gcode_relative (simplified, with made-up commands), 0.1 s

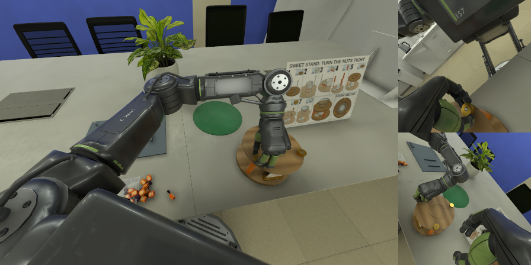R 423 -319 345, -2 -2 -100, 51 86 -3, 36, tips 15 21 125, 23 72 125, 6 73 125, -10 40 66, -22 39 60. L 357 -81 129, -1 -2 -100, 92 40 -1, 19, tips 17 -29 124, 24 -63 126, 6 -64 125, -10 -42 57, -22 -41 51. Base. Head 20 50. Camera 93 25 510, 60 22 -77, 34 -94 0

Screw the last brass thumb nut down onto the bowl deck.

T1 G91 G1 X0.0 Y0.0 Z0.0 A0.0 B0.0 C0.0 S36.2
T2 G91 G1 X-0.3 Y-0.4 Z-0.2 A-0.1 B0.0 C-10.7 S4.4
